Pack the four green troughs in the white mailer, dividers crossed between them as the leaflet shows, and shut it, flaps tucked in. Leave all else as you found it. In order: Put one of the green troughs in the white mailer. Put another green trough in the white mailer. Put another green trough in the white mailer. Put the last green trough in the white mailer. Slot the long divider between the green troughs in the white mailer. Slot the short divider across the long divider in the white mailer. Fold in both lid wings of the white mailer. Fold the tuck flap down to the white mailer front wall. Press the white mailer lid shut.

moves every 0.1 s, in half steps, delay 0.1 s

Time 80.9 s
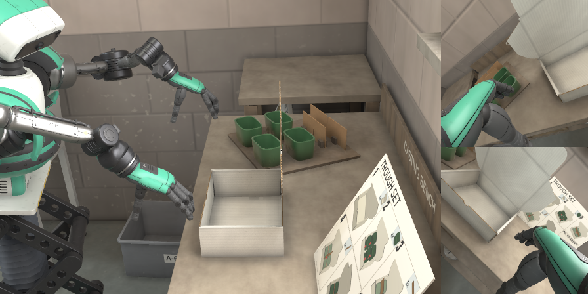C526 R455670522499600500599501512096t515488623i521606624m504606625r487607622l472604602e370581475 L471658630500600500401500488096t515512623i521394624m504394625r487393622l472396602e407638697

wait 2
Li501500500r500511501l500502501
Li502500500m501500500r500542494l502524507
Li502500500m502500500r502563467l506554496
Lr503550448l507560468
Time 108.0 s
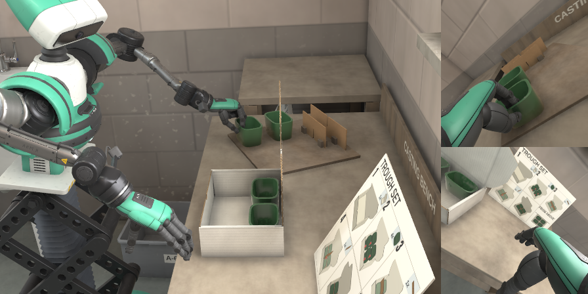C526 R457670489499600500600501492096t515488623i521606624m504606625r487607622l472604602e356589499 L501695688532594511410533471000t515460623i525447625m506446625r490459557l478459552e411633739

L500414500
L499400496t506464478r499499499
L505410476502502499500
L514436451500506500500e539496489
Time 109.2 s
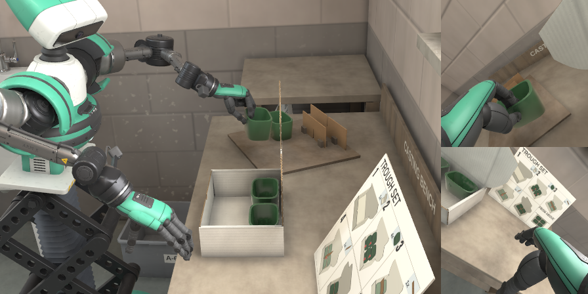C526 R457670489499600500600501492096t515488623i521606624m504606625r487607622l472604602e356589499 L507670646530595506407531483000t515460623i524447625m506446625r490458556l478458551e439635722

L477498393498510501500e557512425
L473498394501510502500e552510418
L473498394501508502500t507464479m498521486r500499500e547510414
L474496396498508501500e540508412
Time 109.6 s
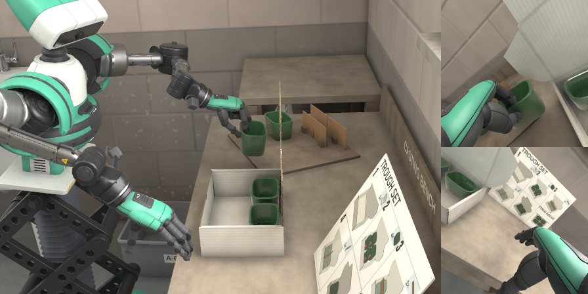C526 R457670489499600500600501492096t515488623i521606624m504606625r487607622l472604602e356589499 L502671623529596505405529489000t515460623i524447625m506446625r490458556l478458551e452638705

L474498396498510501500e534506411
L473498394498510501500e528504408
L473498394498510501500e521502406
L474496396498510501500e514500406
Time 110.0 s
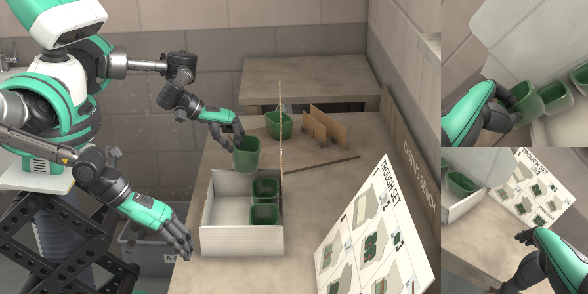C526 R457670489499600500600501492096t515488623i521606624m504606625r487607622l472604602e356589499 L496671600527596502404528495000t515460623i524447625m506446625r490457556l478458551e459639685

L474496396498510501500e507500407
L474496396498510501500e501498406
L473498394498510501500e494496406
L473498394498510501500e491480405
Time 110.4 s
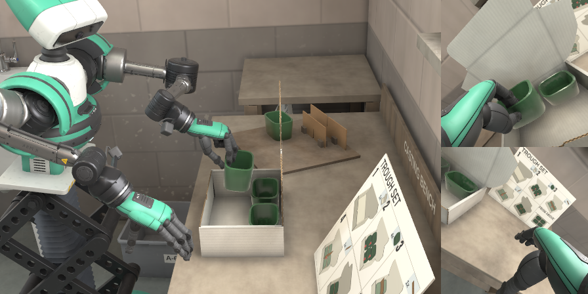C526 R457670489499600500600501492096t515488623i521606624m504606625r487607622l472604602e356589499 L491671577526597500403526502000t515460623i524447625m506446625r490457556l478458551e461639665

L474496396498510501500e486468409
L475498404498508501500e481478415
L484496440500506500500
hold
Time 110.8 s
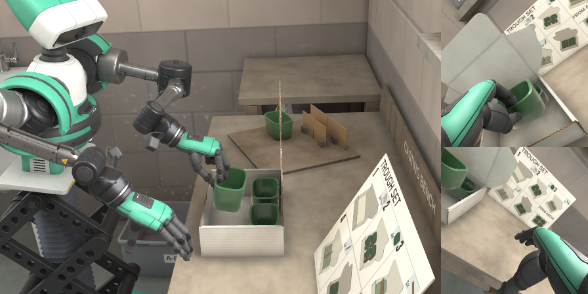C526 R457671489499600500600501492096t515488623i521606624m504606625r487607622l472604602e356589499 L485671555524597499403524508000t515460623i524447625m506446625r490457556l478458551e458635645

L501496502
L501498504497500500500
hold
L500504500
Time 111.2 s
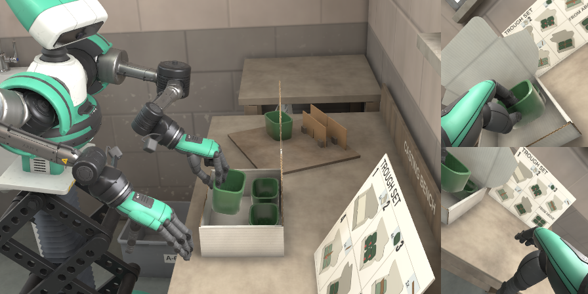C526 R457670489499600500600501492096t515488623i521606624m504606625r487607622l472604602e356589499 L485671554524597498403524509000t515460623i525447625m506446625r490457556l478458551e457635643

L500536500498496501500
L502568503498492501500
L502578503500492503500
L501570502500496503500e492528496
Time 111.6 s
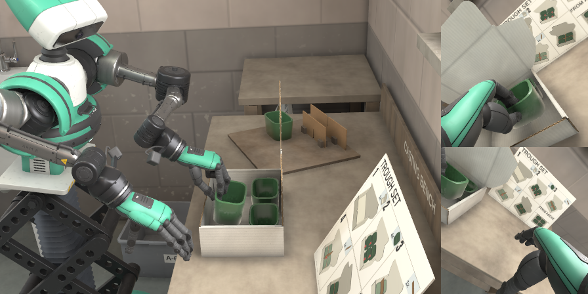C526 R457670489499600500600501492096t515488623i521606624m504606625r487607622l472604602e356589499 L486681555523597498403523505000t515460623i525447625m506446625r490457556l478458551e456639642

L500560500499500506500e493520497
L500548500500500510500e494518499
L501530502500502520500i493522488e497512502
L501514502501502529500
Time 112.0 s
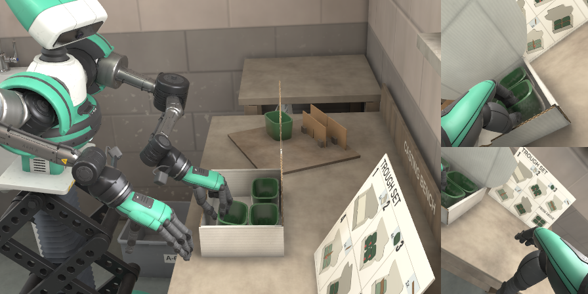C526 R457670489499600500600501492096t515488623i521606624m504606625r487607622l472604602e356589499 L486694554516599499401516504000t515460623i524447625m506446625r490457556l478458551e454644642

L501508502502502533500
L500512500502504533500
L501512502502504533500e502492496
L501510502501504532500t507462478i494520490m498518489e504486492
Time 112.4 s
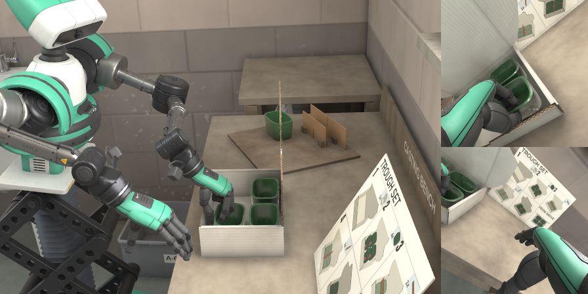C526 R457670489499600500600501492096t515488623i521606624m504606625r487607622l472604602e356589499 L485697555492600500401492507000t515462624i524449624m506448623r490457556l478458551e454646642

L503504500500502520500e503488493
hold
L498502501
L498502501501500502500
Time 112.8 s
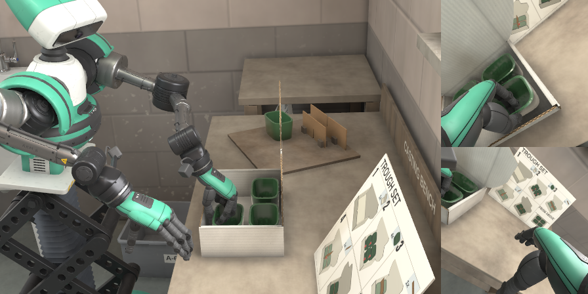C526 R457670489499600500600501492096t515488623i521606624m504606625r487607622l472604602e356589499 L485697555480598500402480508000t515463624i523450625m506449623r490457556l478458551e454643641

hold
Lt508460477i496518490m498516490
L498504501t505469485i497514493m499512493
L500504500t502489496i499505498m499504498
L503504500t501500500i501500500m501500500
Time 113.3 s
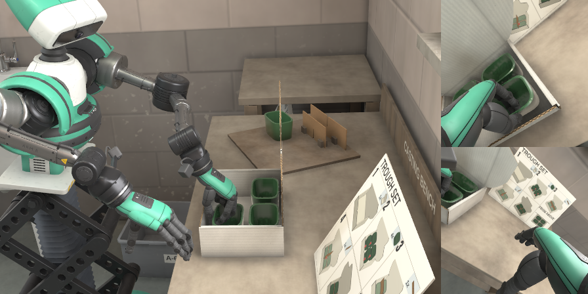C526 R457670489499600500600501492096t515488623i521606624m504606625r487607622l472604602e356589499 L485697555480598500402480508000t514463624i521450624m505449623r490457556l478458551e454643641

L504502502t502501500i502499500m502499500
L504494502t501500499i501497500m501497500
L503462500t500500499i501497500m500497500e509470499
L503426500t500503500i501492501m500494501r500501501l500501501e514446499
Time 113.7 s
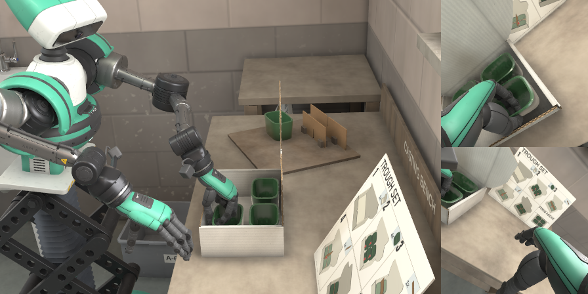C526 R457670489499600500600501492096t515488623i521606624m504606625r487607622l472604602e356589499 L485697555479598501402479508004t515467624i522448624m506448623r490457556l478458551e454643641

L502410503t500504500i501492501m500493502r500500503e514438502
L501416512t500502500r500501504l500501504e514438512
L510444542502496496500t500503500i500493500m500493501r500502507l501501503e518458539
L521476574501494492500i500495500l501501506e524482567
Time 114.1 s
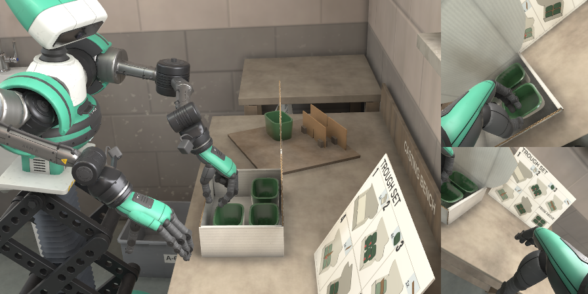C526 R457670489499600500600501492096t515488623i521606624m504606625r487607622l472604602e356589499 L486681556480598500402480507015t515470624i523440625m506440625r490458559l478460552e457631642

L528494593503492490500m500496500r500501505
L528500601503492490500r500500502l501500504
L527504602502492489500r500500502l500500502
L525504600502492489500r500500501e505498593
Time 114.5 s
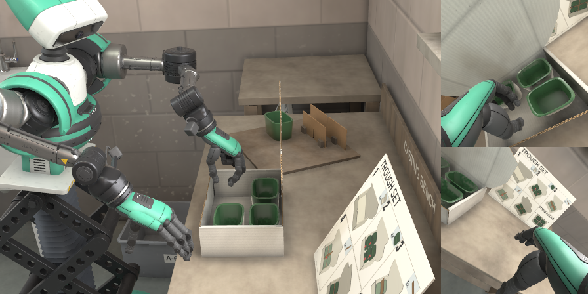C526 R457670489499600500600501492096t515488623i521606624m504606625r487607622l472604602e356589499 L491678574487599501401487502022t515472624i523435625m506435625r490460565l479461558e462629659

L527504599503492490500e499494587
L528504601503492490500e493496586
L528504601503492490500e488498585
L528502601502492489500e482498584
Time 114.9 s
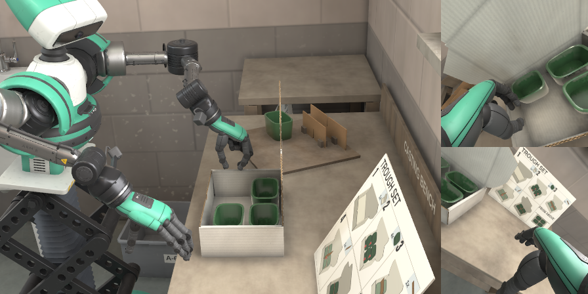C526 R457670489499600500600501492096t515488623i521606624m504606625r487607622l472604602e356589499 L497679596495600501400495496022t515472624i523435625m506435625r490460566l478461559e462628679

L528502601502492489500e477498581
L528504601503492490500e471498580
L527502599502492489500e466498576
L527502599503492488500e462498574
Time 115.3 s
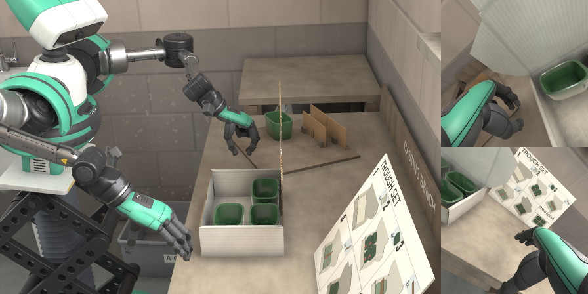C526 R457670489499600500600501492096t515488623i521606624m504606625r487607622l472604602e356589499 L504679618503600502401504490022t515472624i523435625m506435625r490460566l478461559e457628698

L528504601503492488500e459500569
L528504601502492489500e455500567
L527504599502492489500e453500561
L527504599502492489500e451500558
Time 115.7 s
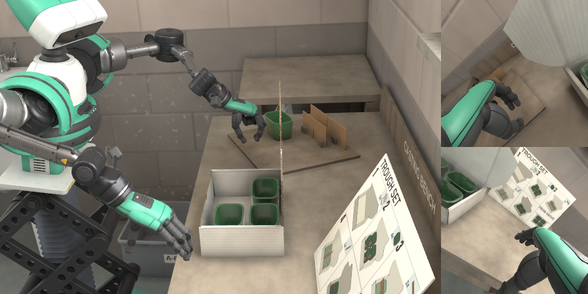C526 R457670489499600500600501492096t515488623i521606624m504606625r487607622l472604602e356589499 L510680640512599504402513484022t515472624i523435625m506435625r490460566l478461559e448628713

L528502601502492489500
L528504601502492489500
L527504599502492489500
L527504599502492489500
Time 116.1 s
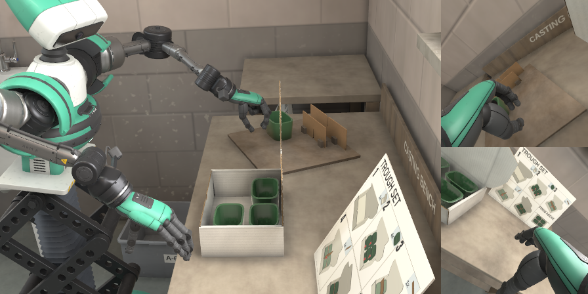C526 R457670489499600500600501492096t515488623i521606624m504606625r487607622l472604602e356589499 L517681662520598506405521478022t515472624i523435625m506435625r490460566l478461559e437628725

L528502601502492489500
L528504601502492489500e457492529
L527504599503492488500
L525502593502492489500
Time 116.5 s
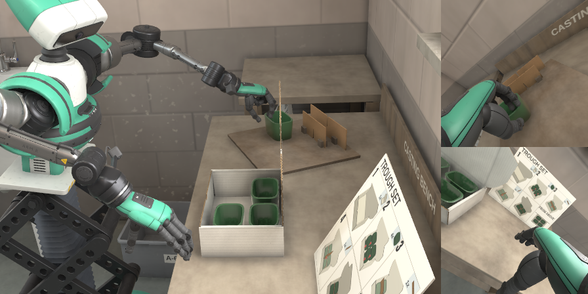C526 R457670489499600500600501492096t515488623i521606624m504606625r487607622l472604602e356589499 L523682683527596509408529473022t515472624i523435625m506435625r490460566l478461559e427628732

L515502558500496493500
L505500521
L500498500502500499500
hold
